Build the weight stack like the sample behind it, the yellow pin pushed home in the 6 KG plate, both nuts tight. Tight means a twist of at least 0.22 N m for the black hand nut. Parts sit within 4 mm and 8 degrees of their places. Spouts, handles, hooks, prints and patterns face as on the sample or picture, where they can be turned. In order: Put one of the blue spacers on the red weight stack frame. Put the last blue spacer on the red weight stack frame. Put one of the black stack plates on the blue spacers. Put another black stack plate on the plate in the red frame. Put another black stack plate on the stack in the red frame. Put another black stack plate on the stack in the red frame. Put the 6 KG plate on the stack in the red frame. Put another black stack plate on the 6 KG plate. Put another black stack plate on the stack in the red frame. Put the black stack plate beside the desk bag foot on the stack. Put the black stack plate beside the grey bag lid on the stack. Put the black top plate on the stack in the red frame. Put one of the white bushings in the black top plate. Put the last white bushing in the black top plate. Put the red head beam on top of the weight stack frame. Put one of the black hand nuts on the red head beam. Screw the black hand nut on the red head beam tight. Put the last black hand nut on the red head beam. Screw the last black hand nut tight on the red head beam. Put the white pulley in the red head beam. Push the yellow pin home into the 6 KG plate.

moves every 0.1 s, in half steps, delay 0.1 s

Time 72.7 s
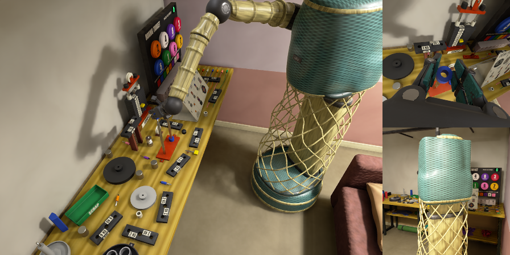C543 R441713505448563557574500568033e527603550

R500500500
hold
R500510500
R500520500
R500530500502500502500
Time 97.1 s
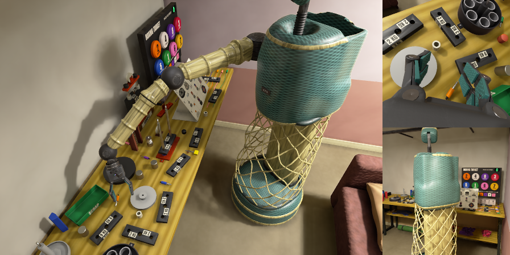C543 R398773418519580443405499467076e469668515

R461508434472570497500
R459506436470568503500
R461506438470566505500
R468506452476554505500
R476510465482540507500
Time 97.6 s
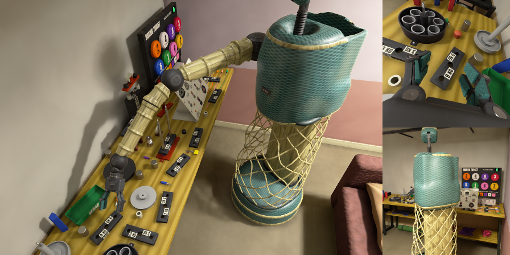C543 R387774401478562425404500527076e468672517

R481510469486534507500
R483514473486532505500
R485518479490524506500
R488526489494516506500
R496518494496508504500
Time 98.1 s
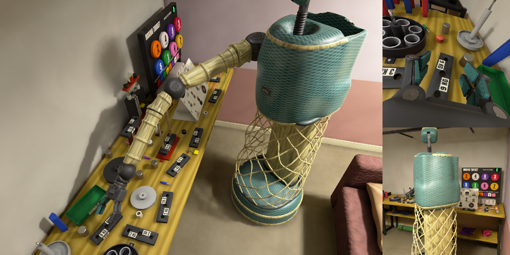C543 R382777394456552427414499552076e469687521

R500508500
hold
hold
hold
hold
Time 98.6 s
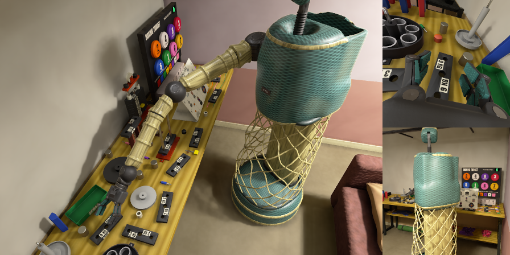C543 R382779394453551428416499554076e469694522

R500500498
R500500498
hold
R500500500
hold
hold
